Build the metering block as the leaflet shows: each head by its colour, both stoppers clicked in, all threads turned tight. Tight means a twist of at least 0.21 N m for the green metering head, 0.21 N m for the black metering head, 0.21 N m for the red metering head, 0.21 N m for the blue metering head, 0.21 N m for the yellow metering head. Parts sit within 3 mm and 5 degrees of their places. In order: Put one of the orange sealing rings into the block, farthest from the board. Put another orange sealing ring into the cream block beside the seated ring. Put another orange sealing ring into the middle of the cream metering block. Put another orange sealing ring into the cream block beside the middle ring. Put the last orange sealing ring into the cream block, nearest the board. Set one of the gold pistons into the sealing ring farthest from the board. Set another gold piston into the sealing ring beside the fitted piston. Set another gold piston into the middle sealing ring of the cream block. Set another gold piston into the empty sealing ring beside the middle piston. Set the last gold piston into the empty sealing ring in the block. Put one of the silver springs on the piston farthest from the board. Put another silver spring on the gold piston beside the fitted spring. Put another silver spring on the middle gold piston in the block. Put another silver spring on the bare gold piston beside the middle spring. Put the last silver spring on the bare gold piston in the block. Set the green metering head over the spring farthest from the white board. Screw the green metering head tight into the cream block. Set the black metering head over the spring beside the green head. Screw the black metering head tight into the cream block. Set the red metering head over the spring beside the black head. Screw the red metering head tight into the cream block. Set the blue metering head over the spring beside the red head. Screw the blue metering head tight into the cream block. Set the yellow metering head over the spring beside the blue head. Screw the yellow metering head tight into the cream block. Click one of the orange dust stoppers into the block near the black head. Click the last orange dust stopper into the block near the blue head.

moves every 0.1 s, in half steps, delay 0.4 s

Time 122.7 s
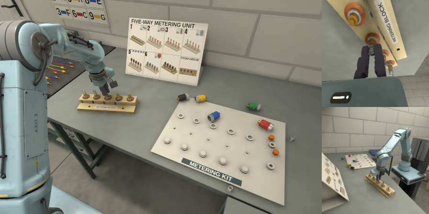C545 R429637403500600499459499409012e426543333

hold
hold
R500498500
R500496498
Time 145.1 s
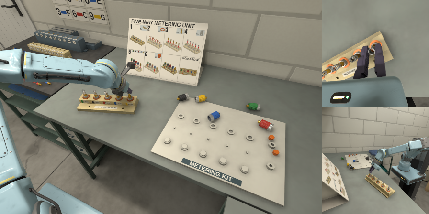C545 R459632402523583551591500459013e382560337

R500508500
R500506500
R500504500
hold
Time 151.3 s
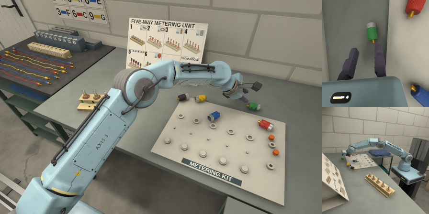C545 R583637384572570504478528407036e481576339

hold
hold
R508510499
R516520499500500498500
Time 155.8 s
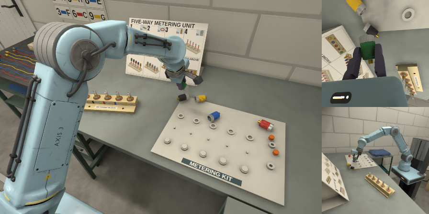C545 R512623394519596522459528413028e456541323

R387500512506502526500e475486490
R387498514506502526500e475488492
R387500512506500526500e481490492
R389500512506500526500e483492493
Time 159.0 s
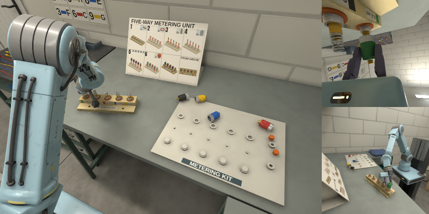C545 R400633405441570540444500417028e446540326

R500504500
R500506500
hold
hold
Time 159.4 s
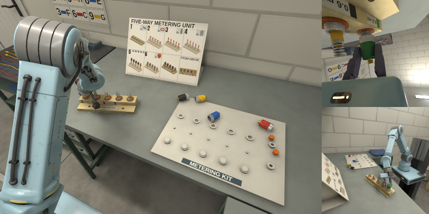C545 R401635405441570540444500417028e447541328

R500500500500500500510
R500500500500500500509
R498500496
R495502494500498498500
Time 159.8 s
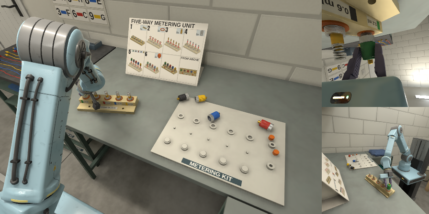C545 R400636405441570540444500417028e447542328

R497502494495486488500e460492504
R502502496488472479500
R502500496486468473500
R508500495489460469500
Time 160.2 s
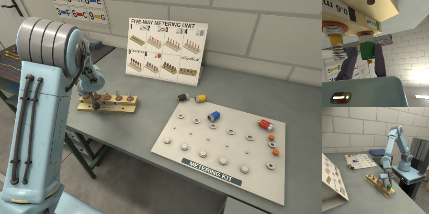C545 R400636404441570540444500417038e447542328

R508500495491446467500
R512504497491438465500
R514504499496426460500
R514502499504414453500e454516520
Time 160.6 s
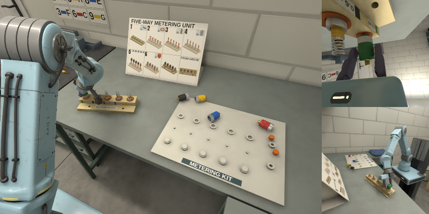C545 R401636403447582522462500407037e437541330

R516502505513406449500e447506509
R515502509522402450500
R515500511521402466500
R511498513511404485500
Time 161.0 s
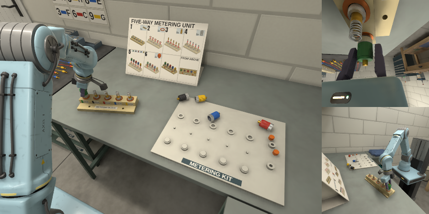C545 R403637403468595497513501401037e429544334

R509500511504420496500
R505502508500444498500
R501500506500460500500
R501500506500464500500
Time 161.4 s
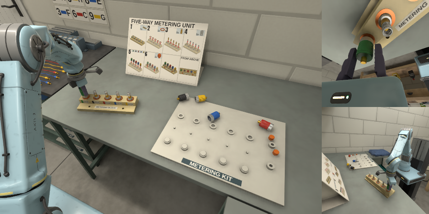C545 R406637404499600500577500436037e421544335

R503500506500466500500
R500500504500468500500e535512509
R498502504500470500500e555518513
R498500504500476500500e558522515
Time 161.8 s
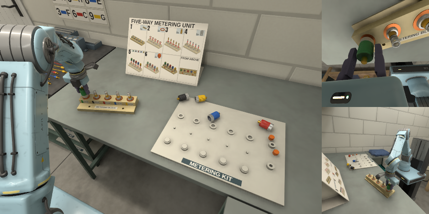C545 R407637406500600500596500474037e425546336

R496500504500480500500e549524514
R498500502500486500500e541522510
R500500502500492500500
hold
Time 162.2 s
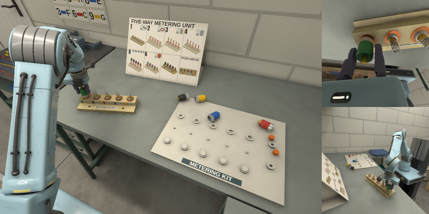C545 R407637407500600500600500498037e432548338

R500500500
hold
R500500500500502500483
hold
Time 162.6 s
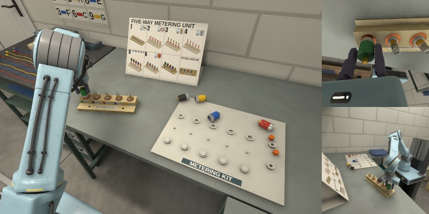C545 R407637408500600500600500507037e441552340

R500500500500500500500
hold
hold
hold
R504500500500506500500
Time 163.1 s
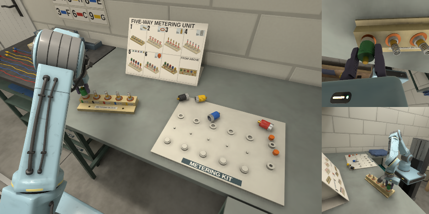C545 R406637408500600500600500506030e440552340

R502500496500526500500
R497502494500552500500
R495502490500578500500
R493502489500594502500
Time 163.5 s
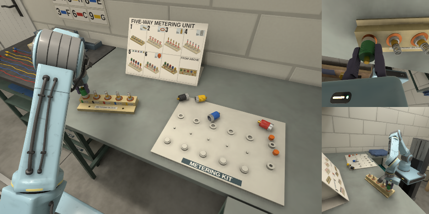C545 R406637408500600500600500506029e440552340

R491502491500600502500
R489502491500602502500
R487502493500602502500
R486502495500604502500
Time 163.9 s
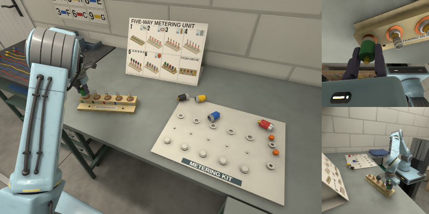C545 R406637407500600500595500470028e438550339

R486502499500606504500
R484502501502606504500
R484502505502608502500
R487500507502608502500
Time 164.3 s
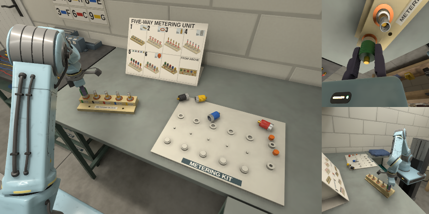C545 R404637404501600500548499412028e431547337

R487500511502612502500
R489500513502612502500
R493500515502610502500
R495500514502612502500
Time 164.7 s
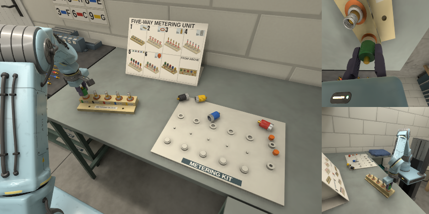C545 R401637404500600499469499405028e423546336

R499500516500612500500
R501500516500612502500
R505500514500610502500
R507500513500610502500
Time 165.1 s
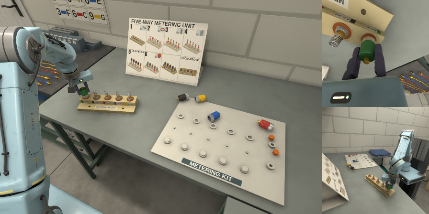C545 R399637406500600500408500461028e416546336

R511500511500612502500
R513500509500610502500
R512500505500610502500
R514500503502612502500
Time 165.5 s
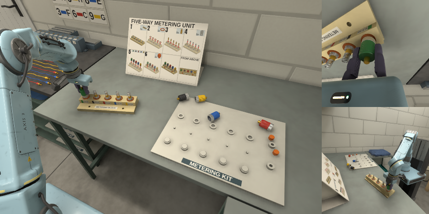C545 R399637409500600500410500543028e408548337

R514500499502612502500
R514500495502612502500
R513500493500610502500
R511500489500612502500
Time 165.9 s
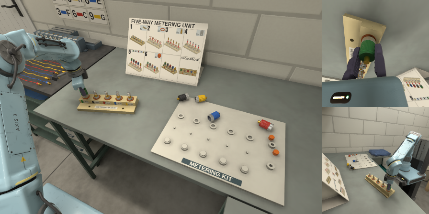C545 R402637411500600499473501596028e401551337

R509500487500612500500
R505500486500610500500
R503500484500612500500
R501500484500612500500
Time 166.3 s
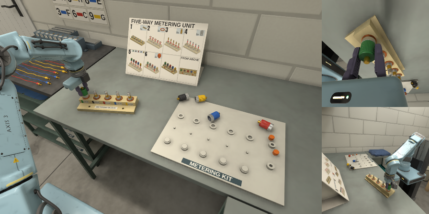C545 R404637411500600500554501584028e395553337

R499500488500586502500
R497500494500540500500
hold
hold
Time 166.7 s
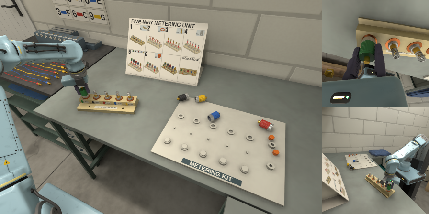C545 R406637408500600500599500515028e386555335

R500500498500500500510
R502500500500500500508
R504500500
R508500499500494500500
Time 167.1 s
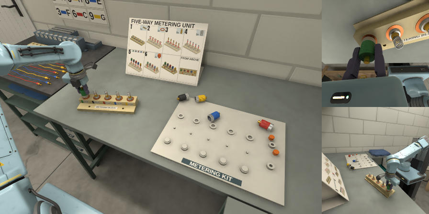C545 R406637407500600500597500475028e381557334

R506500501500474500500
R503500508500450500500
R499500514500420500500
R498498518500398498500
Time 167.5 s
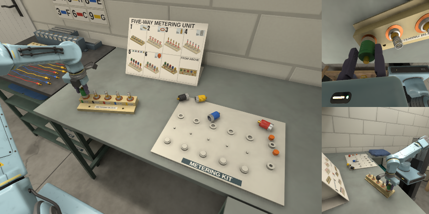C545 R406637407500600500597500475036e382557334

R495498516500388498500
R491500515500386500500
R487500513500384500500
R485500511500386498500
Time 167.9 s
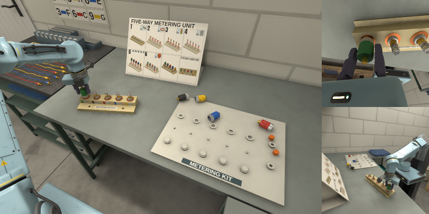C545 R407637408500600500599500512036e386555335

R482500506500386498500
R482498502500386498500
R484500497500384498500
R484502495500386500500
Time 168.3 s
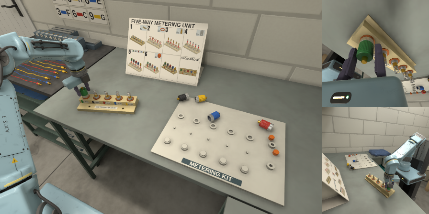C545 R405637412500600500555500583036e396553337

R485500491500386500500
R487498487500386498500
R491500485500386498500
R492502483500386498500
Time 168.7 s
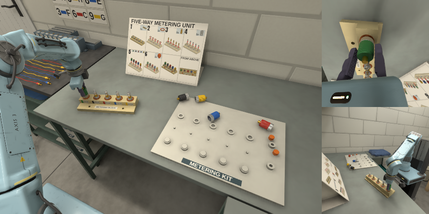C545 R401637412500600500471500596036e402551338

R496500482500386498500
R500500482500386498500
R507500483500386498500
R509500483500386498500
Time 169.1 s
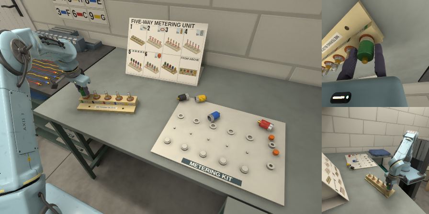C545 R399637410500600500408500539036e409548337

R511500487500390500500
R515500489500390500500
R517500492500390498500
R516500495500392498500
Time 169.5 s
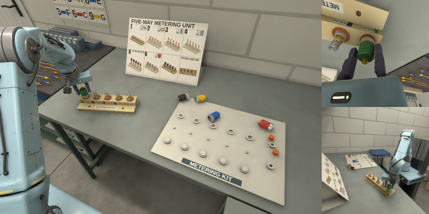C545 R399637406500600500411500454037e417546336

R516502501500394498500
R516500505500396498500
R515500507500396500500
R513500509500396500500
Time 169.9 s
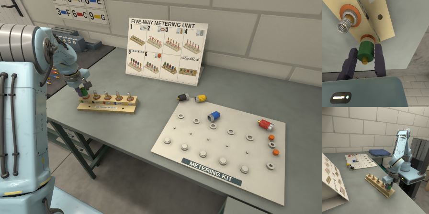C545 R402637403500600500476500403036e426545336

R511500511500396498500
R509500511500398498500
R507502513498406498500
R503500512500430500500
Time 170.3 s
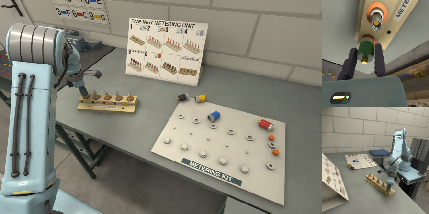C545 R405637404500600500553500415036e434547337

R497500508500452500500
R498498504500470500500
R498500502500482500500
R498502500500492500500
